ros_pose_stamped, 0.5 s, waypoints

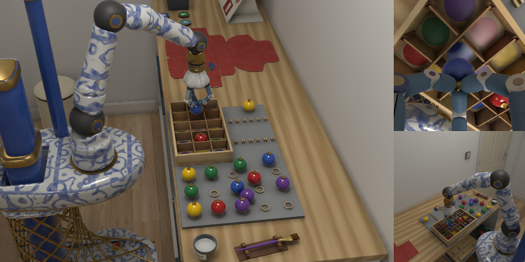R 430 171 113, -1 -1 -100, 26 -97 0, 7, tips 0 -14 132, 10 5 133, -8 5 132. Base. Camera 254 -1313 1191, 9 77 -63, 99 -12 0
pose: {position: {x: 0.4305, y: 0.1714, z: 0.1131}, orientation: {x: 0.991, y: 0.132, z: -0.004, w: 0.003}}
gripper: {position: 0.0065}
thumb: {thumb_x: 0.0000, thumb_y: -0.0135, thumb_z: 0.1323}
index: {index_x: 0.0095, index_y: 0.0054, index_z: 0.1325}
middle: {middle_x: -0.0081, middle_y: 0.0045, middle_z: 0.1323}
base: {forward: 0.0000, left: 0.0000, turn_left: 0.000}

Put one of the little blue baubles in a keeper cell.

pose: {position: {x: 0.4316, y: 0.1701, z: 0.0729}, orientation: {x: 0.991, y: 0.132, z: 0.000, w: -0.002}}
gripper: {position: 0.0000}
thumb: {thumb_x: 0.0000, thumb_y: -0.0086, thumb_z: 0.1292}
index: {index_x: 0.0035, index_y: 0.0014, index_z: 0.1276}
middle: {middle_x: -0.0012, middle_y: 0.0005, middle_z: 0.1274}
base: {forward: 0.0003, left: -0.0001, turn_left: 0.000}
